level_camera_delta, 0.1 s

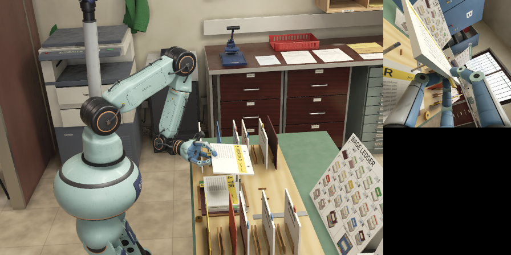R 39 866 1516, 80 -3 -61, -51 -56 -65, 1, tips 0 -5 145, 11 7 145, -6 3 141. Base. Camera 1058, -2 44 90, 100 5 0

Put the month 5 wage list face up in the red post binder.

R474524505499502496513t500520487i476484482m517491487 B500500500
